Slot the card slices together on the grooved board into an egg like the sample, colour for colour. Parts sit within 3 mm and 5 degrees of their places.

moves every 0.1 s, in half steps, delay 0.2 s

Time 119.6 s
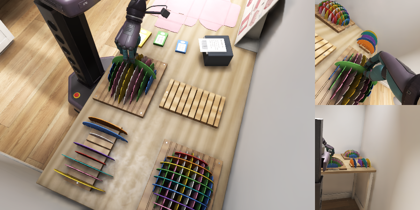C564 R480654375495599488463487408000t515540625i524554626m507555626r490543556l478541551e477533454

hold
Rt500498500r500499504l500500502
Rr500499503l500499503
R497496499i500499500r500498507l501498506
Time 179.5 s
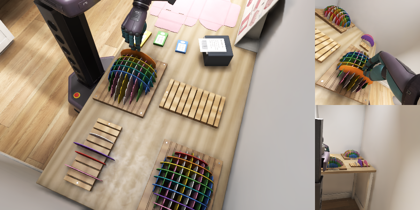C564 R485651387494599484463483409000t515542625i524552626m506553626r490540566l479539560e464524434

R497502499t501508497i499496498m500496498l501500497
R497512499t501503499i499498499m500498499r500500497l501501497
R497522499m500499500r500500497
R498534501r500501498l500501498
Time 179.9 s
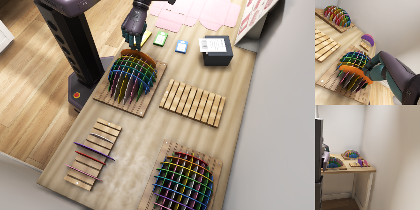C564 R485651387494599484463483409000t515543624i524551625m506551625r490540563l479539557e465524434

R498540501r500501498
R496542502
R496538500
R496528500
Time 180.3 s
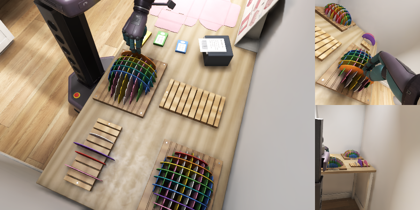C564 R485657387493598484463483409000t515542624i523551625m506551624r490541560l479540555e470528433

hold
hold
hold
R495474496r499500500
R492442486t500501500i501500500m500503501r500500502l500500501
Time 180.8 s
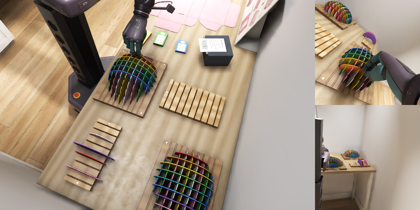C564 R485660387493598484463483409000t515542624i523551625m506550624r490541560l479540555e472530433

R481418456t500496500i501504500m500505500r500499503l500499503
R468416424t500493500i501509501m500507500r500498504l500499504
R456434394l501499503
R451452376i500504500r500500502l500500502e454480475
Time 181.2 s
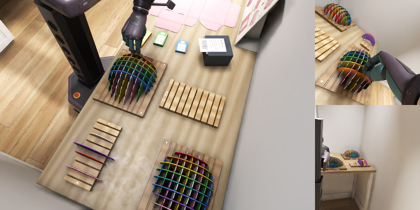C564 R483651383494599484463483409000t515541624i524553625m506554625r490540562l479540557e462523432

R446468368
R445478366r500501501l500500501
R444484364r500501501
R444490364
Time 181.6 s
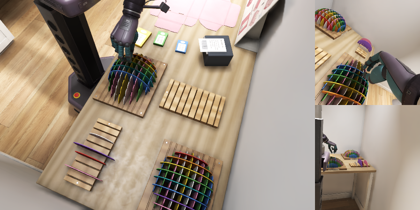C564 R476643364494599485463483409008t515535624i524558625m506558625r490540565l478539559e456520427

R444494364r500500501
R444498364
R444502364
R444506364
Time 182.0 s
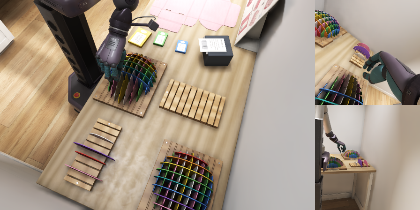C564 R468642341493599485463483409008t515535624i524558625m506558625r490540566l479539560e455523417

R445514366
R446520368
R448534371e508560414
R450546375e508570411
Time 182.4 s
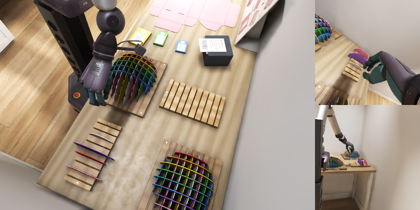C564 R459643319493599485463483409008t515535624i524558625m506558625r490540566l479539560e455529404

R456566390e516582412
R462582409e517588418
R475586441e527584437
R486578466e533574457
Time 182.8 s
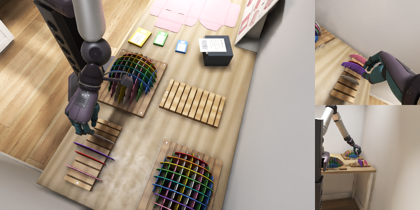C564 R451652299493599485463483409008t515535624i524558625m506558625r490540566l479539560e456541390

R494560485e532558476
R499544494e528544485
R499526498498500501500e519528492
Re510514497
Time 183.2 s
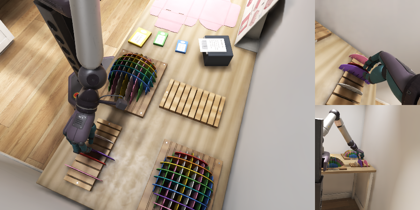C564 R449664292494599485463483408008t515535624i524558625m506558625r490540566l479539560e461551384

hold
hold
hold
hold
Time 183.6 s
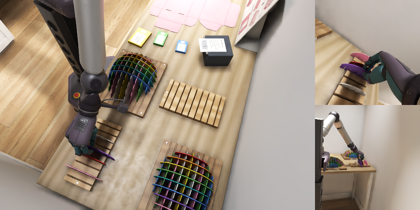C564 R448667292493598484463483409008t515535624i524558625m506558625r490540566l479539560e462553383

hold
R499498503
hold
hold
R499498503
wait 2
Rt500503500i500495500m500496500
hold
Rt500503500m500496500
Rt500503500i499495500m500496500
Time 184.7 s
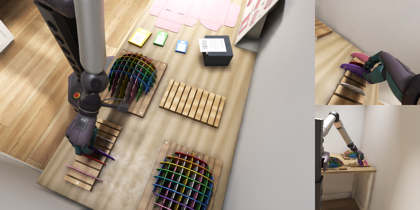C564 R449666292493598484463483409003t515537624i524555625m506556625r490540566l479539560e462553384

Rt500503500m500496500
Rt501500500i499499500m501500500
Rt501506498i499498498m500499498r500500499l500500499
Rt501512495i499495497m500496497r500500497l501500497
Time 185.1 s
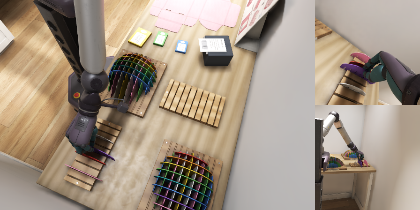C564 R449666292493598484463482409000t515538625i524552626m506553626r490540566l479539560e462553384

Rt501515494i499493497m499494497
Rt501513495r500500497
Ri498493497m499494497r500500497l501500497
hold
Rr500500497
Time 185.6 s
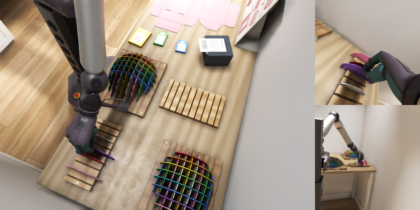C564 R449667292493598484463483409000t515540623i524552625m506553625r490540563l479539557e462553384

Rr500500497l500500498
hold
hold
R499464503r499501498l500501498
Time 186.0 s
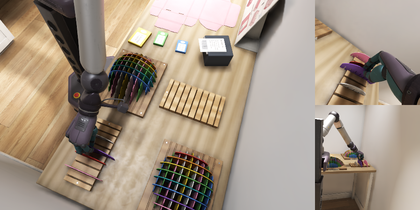C564 R449666292493598484463483409000t515540623i524552625m506553624r491540559l479539554e462553384

R501430506
R506394519
R513380541
R525388571502498499500r500502499l500501499
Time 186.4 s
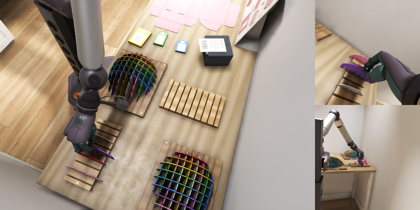C564 R449658293493598484463482409000t515540623i524552625m506553624r490540557l479540552e457546386

R535406597504498498500
R542434618
R549456631504498498500e495436591
R550476637e502450588
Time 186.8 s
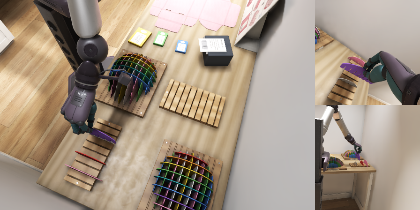C564 R454642306494599485464483408000t515540623i524552625m506553624r490542556l478541551e450530399

R549488640504498500500e502458583
R549496640
R550500641504498500500
R551504639504500498500
